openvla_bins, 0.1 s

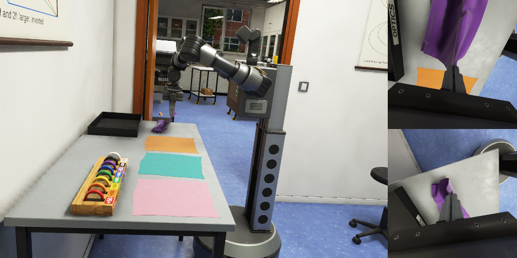R -136 -145 1920, -8 97 24, 100 7 5, 2. L -123 -88 1720, -8 97 25, 99 6 9, 2. Base. Camera 464, 9 -97 -25

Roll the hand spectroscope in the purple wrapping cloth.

121 123 126 128 127 129 8 121 123 125 128 130 129 8 128 128 128
